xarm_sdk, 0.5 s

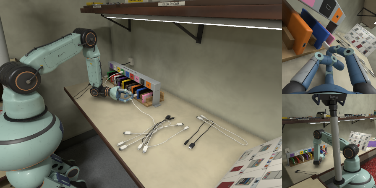R 511 -49 49, 62 -78 -3, -78 -62 7, 13, tips 0 29 102, 4 5 142, -6 4 142. Base. Camera 3 -806 536, 54 70 -46, 80 -60 1
arm.set_servo_cartesian([510.5, -49.0, 49.1, 114.7, -85.6, 14.0])
arm.set_gripper_position(75)
arm.move_thumb(0.0, 28.8, 102.0)
arm.move_index(4.4, 5.0, 142.3)
arm.move_middle(-6.0, 4.2, 142.2)
base.move(0.0, 0.0, 0.0)

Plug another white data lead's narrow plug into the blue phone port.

arm.set_servo_cartesian([509.8, -52.6, 49.4, 115.3, -85.7, 13.6])
arm.set_gripper_position(87)
arm.move_thumb(0.0, 28.7, 102.1)
arm.move_index(-7.4, -3.9, 133.8)
arm.move_middle(8.1, -4.7, 132.6)
base.move(0.4, -0.1, 0.0)
